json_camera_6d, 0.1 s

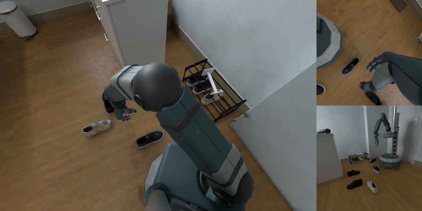R -151 50 797, 53 12 84, -71 60 37, 43, tips 15 18 124, 21 76 125, 4 76 125. Base. Head 20 63. Camera 1351, 0 -45 -89
{"arm": {"position": [-0.151, 0.050, 0.797], "rotation": [0.458, 0.793, -0.403, -0.711, 0.598, 0.370], "gripper": 0.043, "thumb": [0.015, 0.018, 0.124], "index": [0.021, 0.076, 0.125], "middle": [0.004, 0.076, 0.125]}, "base": [0.000, 0.000, 0.000], "head": [0.348, 1.099]}

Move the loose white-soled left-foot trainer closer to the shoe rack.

{"arm": {"position": [-0.151, 0.060, 0.817], "rotation": [0.456, 0.794, -0.402, -0.713, 0.596, 0.369], "gripper": 0.043, "thumb": [0.015, 0.018, 0.124], "index": [0.021, 0.076, 0.125], "middle": [0.004, 0.076, 0.125]}, "base": [0.000, 0.000, 0.000], "head": [0.347, 1.099]}
